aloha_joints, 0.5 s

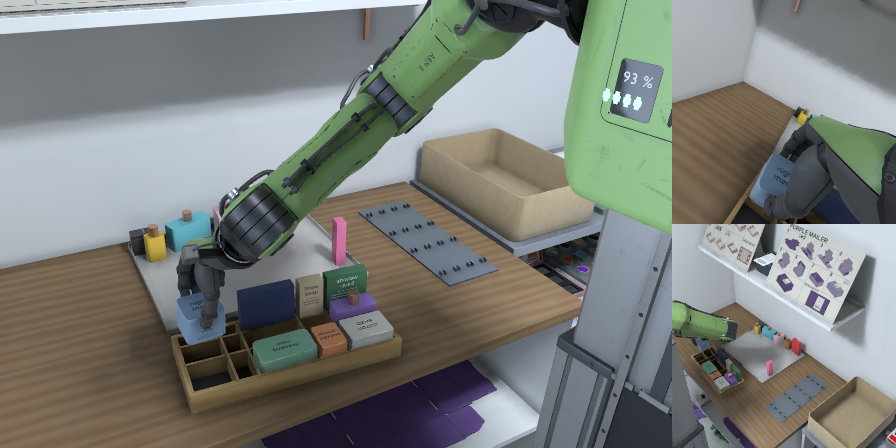R joints -31 49 114 -88 122, 280 -483 140, 16 -10 -98, -8 -99 9, 50, tips 17 12 124, 21 77 125, 4 77 125, -10 40 66. Torso joints 871. Base. Camera 548 198 662, -52 -70 -48, -81 59 2
[-0.542, 0.860, 1.997, -1.537, 2.133, 0.52, 0.017, 0.012, 0.124, 0.021, 0.077, 0.125, 0.004, 0.077, 0.125, -0.010, 0.040, 0.066, 0.871, 0.000, 0.000, 0.000]

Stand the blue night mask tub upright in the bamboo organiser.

[-0.433, 0.761, 2.044, -1.732, 2.096, 0.37, 0.017, 0.019, 0.124, 0.021, 0.073, 0.125, 0.004, 0.073, 0.125, -0.010, 0.040, 0.066, 0.871, 0.000, 0.000, 0.000]
